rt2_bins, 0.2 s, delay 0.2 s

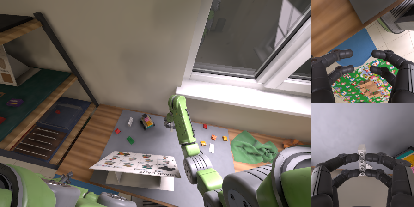R 480 -141 152, 0 -1 -100, 13 99 -1, 10, tips 18 -13 130, 18 13 130, -18 13 130, -18 -13 130. L 151 457 111, 0 0 -100, -76 -66 0, 34, tips 19 25 131, 18 -25 131, -18 -24 130, -18 24 130. Base. Camera 107 -3 886, 61 -3 -79, -5 -100 0

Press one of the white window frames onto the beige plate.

0 142 169 126 128 128 167 255 128 128 128 128 128 128 128 128 128 128 128 128 128 128 128 128 128 128 186 128 128 128 128 128 128 128 128 128 128 128 128 128 128 128
